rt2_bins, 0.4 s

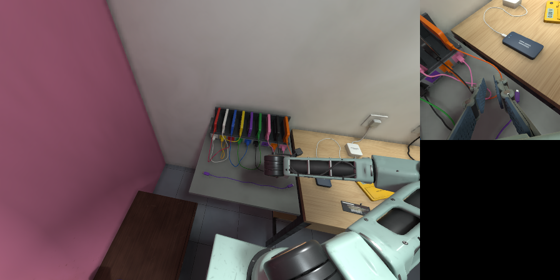R 496 -97 107, 56 -42 -71, -55 -83 5, 19. Base. Camera -5 154 786, 63 16 -76, 24 -97 0

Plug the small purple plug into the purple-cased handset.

0 94 107 107 119 104 83 219 128 128 128
